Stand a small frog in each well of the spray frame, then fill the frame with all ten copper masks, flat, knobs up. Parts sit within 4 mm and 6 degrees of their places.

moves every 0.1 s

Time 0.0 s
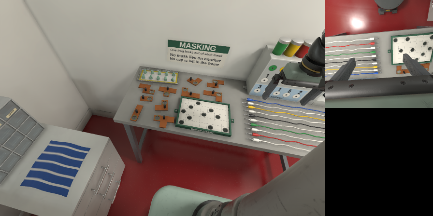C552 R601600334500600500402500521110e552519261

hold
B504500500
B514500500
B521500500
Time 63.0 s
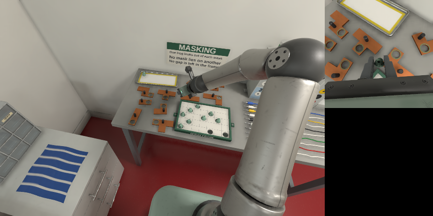C552 R525660398467579552584500554022e565547311

R534501461
R534500461
R534500461
R534501461
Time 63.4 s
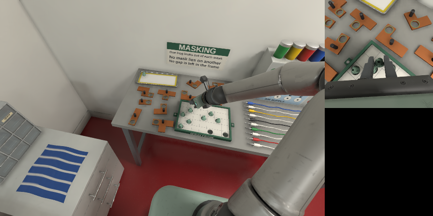C552 R540660381467579552584500554022e585546298

R533501461
R533501461
R534501461
R534500461
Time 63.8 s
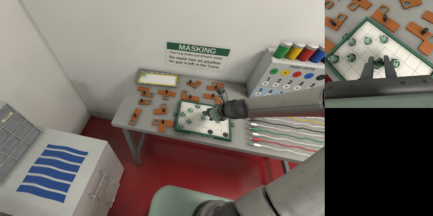C552 R555660363467579552584500554022e599545281

R533500461
R533501461
R533503462
R530507465
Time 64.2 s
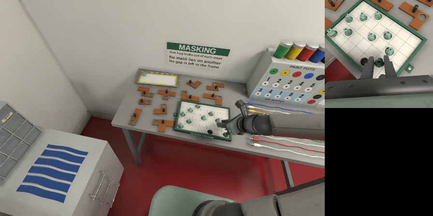C552 R570660346467579552584500554022e605544263

R521512475
R512516486
R505511494
R502504498
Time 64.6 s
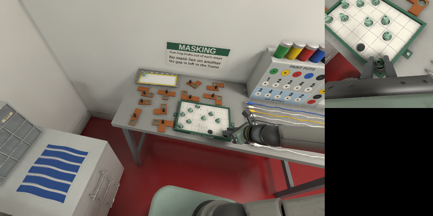C552 R574665340467579552584500554022e611548256

hold
hold
R501505500
R501510500
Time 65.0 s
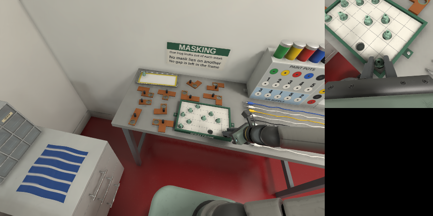C552 R575667340467579552584500554022e611549256

R501509501
R500506500500500500510
R500503500500500500504
R500498500
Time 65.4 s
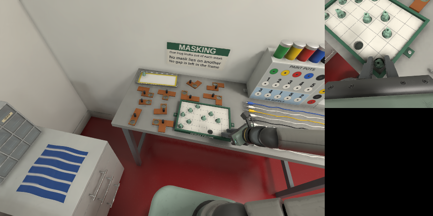C552 R575669341467579552584500554026e614552257

R500484500
R498471502500500500509e476473493
R486473513500499500500
R474483527501498501500
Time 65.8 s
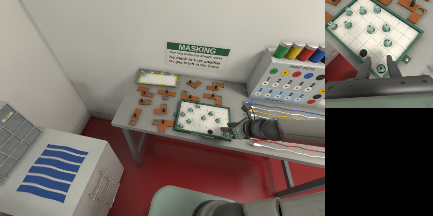C552 R571659345466579552584500555035e606544257

R466492536
R464498538501499501500
R462501539502498501500
R463502539
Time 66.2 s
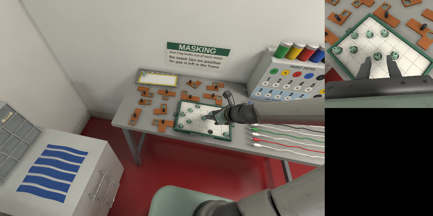C552 R554658361463577552582500557035e603545273

R463501538501498500500
R462500539501498500500
R464500539502498501500
R464501538
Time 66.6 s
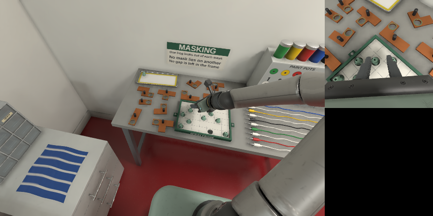C552 R538658379461576552580500559035e594548292

R463501538501499501500
R462500539502498501500
R463501539502498501500
R463501538
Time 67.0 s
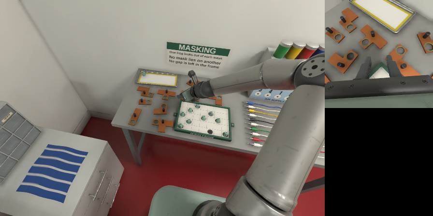C552 R521659396459574552579500561035e581552307

R463500539501499501500
R463500539502498501500
R464501539
R463501538501498501500
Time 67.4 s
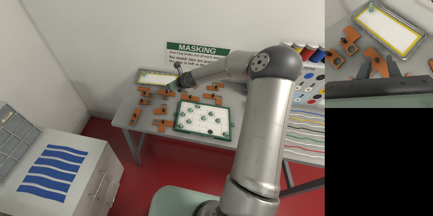C552 R505659413457573553577500563035e562556319

R463500539502498501500
R465501539
R463501539501499501500e457523518
R463501539501498501500
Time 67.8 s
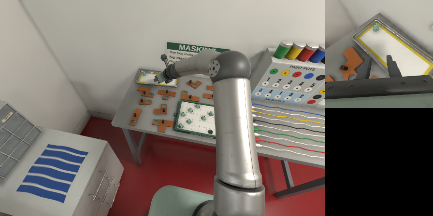C552 R488660430454572552575501566035e542565328

R465502539502499501500
R463502539502499501500
R466502538501499501500
R468503536501499501500
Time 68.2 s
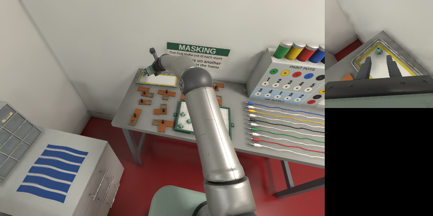C552 R472661447452570552574501567035e523582334

R475507528
R483511520501500500500
R493507511
R498503504
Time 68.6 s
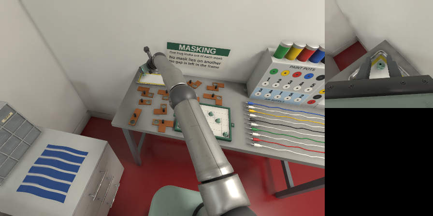C552 R465664454451570552573500568035e516603337

hold
hold
hold
hold
R501500500
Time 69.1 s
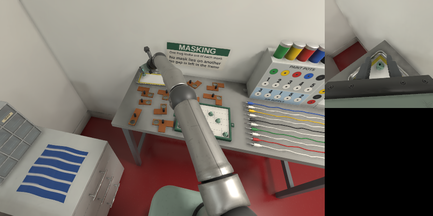C552 R465664454451570553574500568035e516603337

hold
R501500500
hold
hold
hold
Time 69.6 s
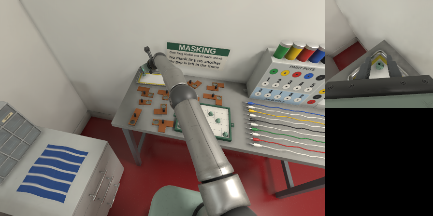C552 R466664454451570553574500568035e516603337

R500508500
R500516500
R500518501
R500513500
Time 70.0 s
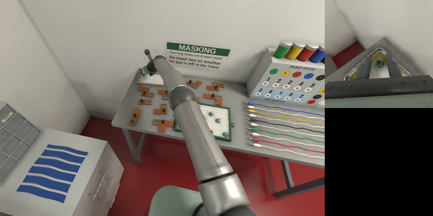C552 R466669454451570553574500568035e516607338

R500507500
hold
hold
R500500500500500500481
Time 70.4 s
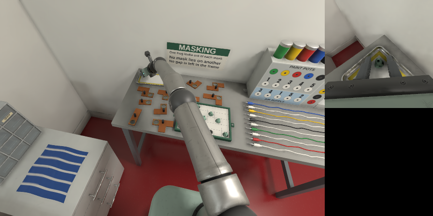C552 R466671454451570553574500568035e516609338

hold
hold
hold
R500498500
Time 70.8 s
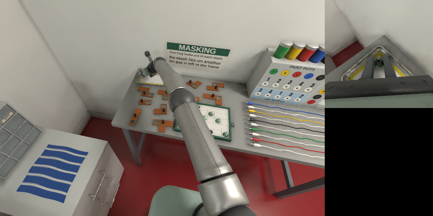C552 R466671454451570553574500568020e516609338

R500487500500500500495
R502475498500499500500
R511473487500494500500
R521480475500489500500
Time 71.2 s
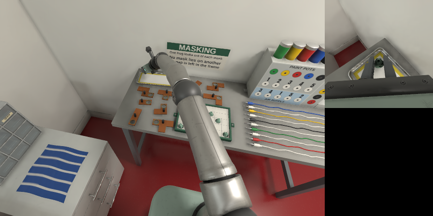C552 R469661450448569550570500572020e519597337

R527488465500486500500
R530496460499485500500
R533499457499485500500
R534500457499484500500
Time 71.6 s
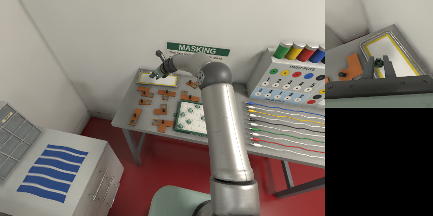C552 R483659433439569538553499585020e536577334

R533500457499484500500
R534501457499484500500
R535501457500484500500
R535501458500484501500
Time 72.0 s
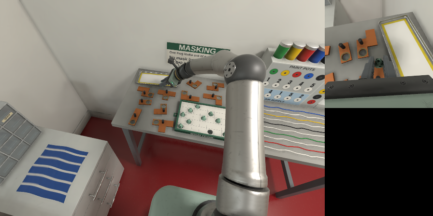C552 R497659414432569523531499595020e553568329

R534501458499484501500
R535501457499484500500
R535501457499485500500e527490486
R536501457499485500500e525492486
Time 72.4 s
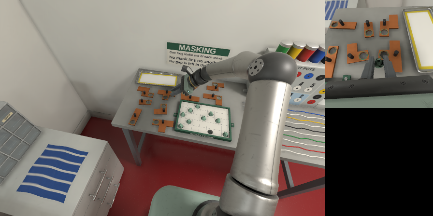C552 R512659395428569507509500600020e565562323

R536501457499484500500e521492486
R535500457500484500500e519492487
R536500458499484500500e517492487
R536501457499484499500e516493487
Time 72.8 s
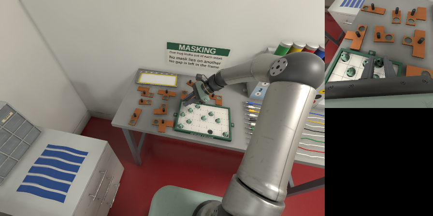C552 R528659376429569490485500599020e574558316

R536501457499484499500e515493487
R536501457499484500500e513493487
R536501457500484500500
R536501457500484500500
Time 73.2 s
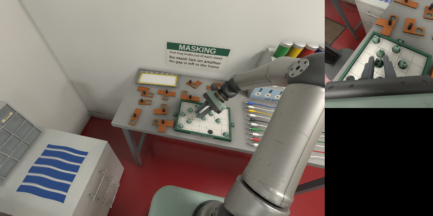C552 R543659357433570474462499593020e580554310

R537503458499485500500
R534507461499486500500
R524513472499490500500
R515516484499494499500
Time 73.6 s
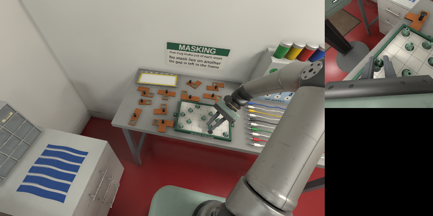C552 R555663343439569462447500585020e584553306

R507512493
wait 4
R500500500
hold
R499500500
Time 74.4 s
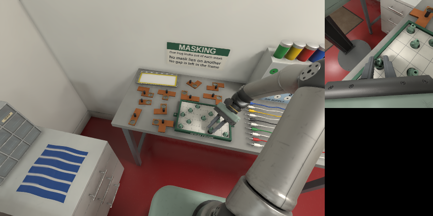C552 R556665342440570461446500584020e585555307

hold
hold
hold
R500507500
R500513501
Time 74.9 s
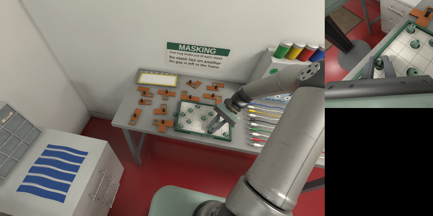C552 R556666342440570461446500584020e585555308

R500511501
R500506500501500500510
R500503500501500500504
R500499499
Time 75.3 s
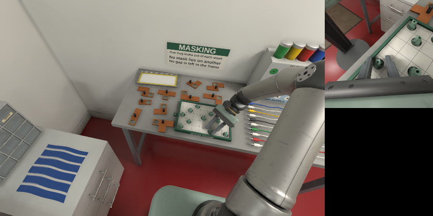C552 R556669342440570461446500584024e586557309

R500485500
R501470503500499499506
R504473516504496494500
R508485531508493489500
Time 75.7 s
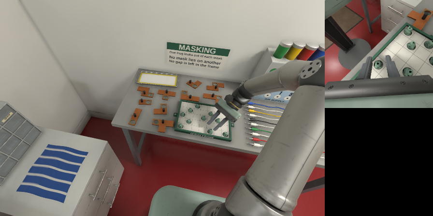C552 R557660345443573461444500583030e582551306

R511495540509492487500
R513501543510491487500
R513504544511491487500
R513504544511491488500e489508513
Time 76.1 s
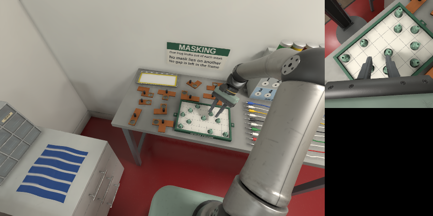C552 R562659363464587468433500574030e575552311

R513504543512491488500e490509513
R513505544513491488500e488509512
R512503544513491488500e488509512
R512504544513491489500
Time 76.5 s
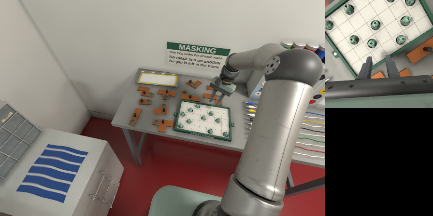C552 R567661383484597481423500564030e570556317

R512504544514491490500
R512506542513491490500
R511509535510494493500
R507512526506496496500
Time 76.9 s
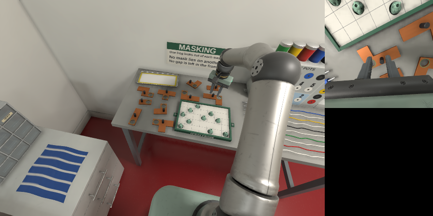C552 R572663401498600497416500555030e566562322

R505509514503498498500
hold
hold
hold
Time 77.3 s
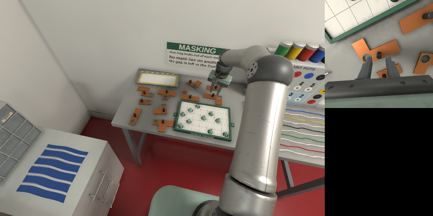C552 R573665404500600500415500553030e566565324

R500508500
R499515500
R499517499
R499513499
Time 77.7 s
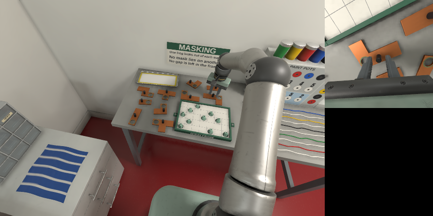C552 R573670404500600500415500553030e566567325

R500507500
R500503500
hold
R500500500500500500470
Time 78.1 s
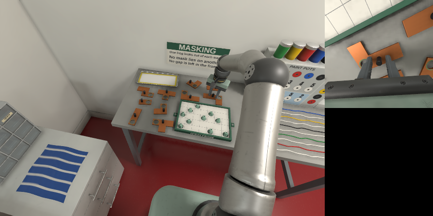C552 R573672404500600500415500553030e566568326

hold
hold
hold
R500497500
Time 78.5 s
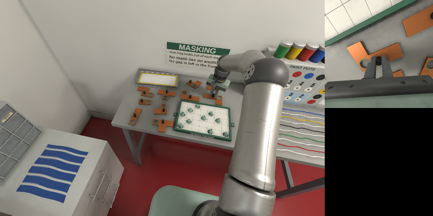C552 R573672404500600500415500553012e566568326

R500481500
R500465499500501500500
R500467494500508500500
R501480488500515500500
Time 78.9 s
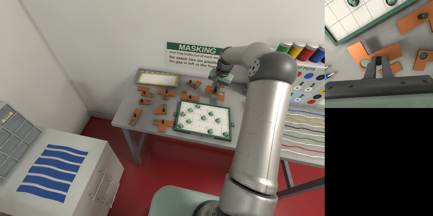C552 R573661402500600500420500560012e565562323

R501489483500518500500
R502493479500518500500
R502497478500518500500
R502498478500518500500
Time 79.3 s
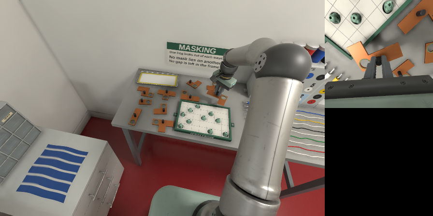C552 R574658393500600500440500580012e563553317

R501499478499518500500
R502500478499518500500
R502500478500518500500
R502499477500518500500
